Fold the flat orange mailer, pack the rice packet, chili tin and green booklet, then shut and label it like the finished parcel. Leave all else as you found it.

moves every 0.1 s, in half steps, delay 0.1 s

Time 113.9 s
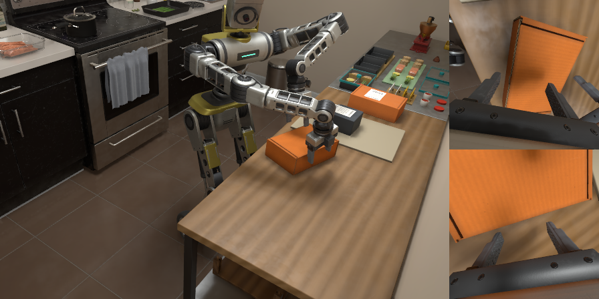C534 R600691535518595524578471556079e524638552 L586678574517596477557472423083e619598638

R465470473516502475468 L593456538493486493494
R462472475516502473500 L595472552493486493500
R462474478516502473460 L589480563493486493495e533496591
R460474479516502473460 L575490578493486493500
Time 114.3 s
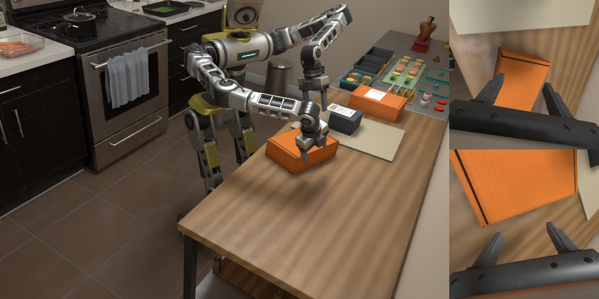C534 R593684528536587533571451551074e509639543 L604668582524594475562465430071e627595655

R458474484516500473466 L563498588493488493500
R456482496516500473500 L556502595495488491500
R456488510516502473492 L553504598493486493500e528550612
R459496526516502473500 L550506598493486493500e528578615
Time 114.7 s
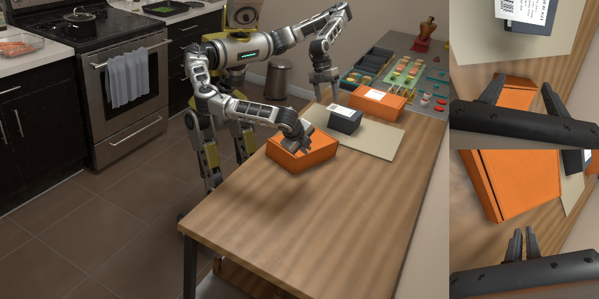C534 R584679525553574543559432544008e493644539 L619666601531591472566458438066e634598678

R464502538516502475500 L551506599493486493500e517594621
R468506542512500484500 L551506599493488493500e499606625
R469506541506500492500e446510506 L547506592495492494500e482612618
R482504527502500496500 L529506557
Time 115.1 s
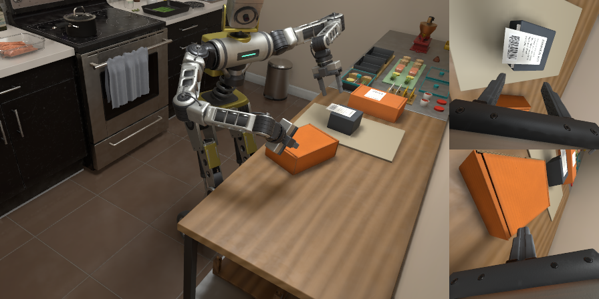C534 R575679532565559549547419535000e476651539 L629667622538587470569451447066e637618704

L512502522501498499500
L503500500
hold
L500506500
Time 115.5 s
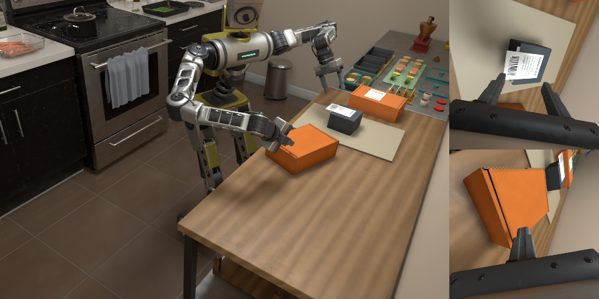C534 R573679535566557549546418534000e472652539 L633668629540587470570450449066e634627714

L503530500504500504500
L504556496508498509500
L510566493
L515566489
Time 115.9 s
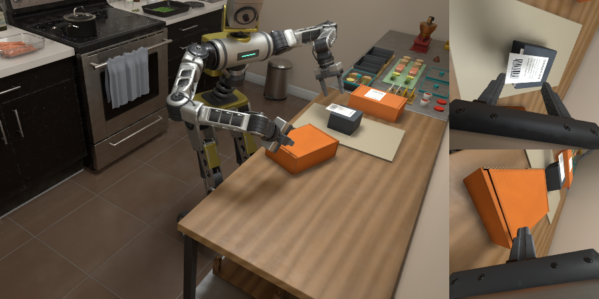C534 R573679535566557549546418534000e472652539 L633672629538588472571453448066e635628712

L521564484497500497500
L524556481493502493490e506518492
R500502500 L516524488493500493500
L506492497496500496486
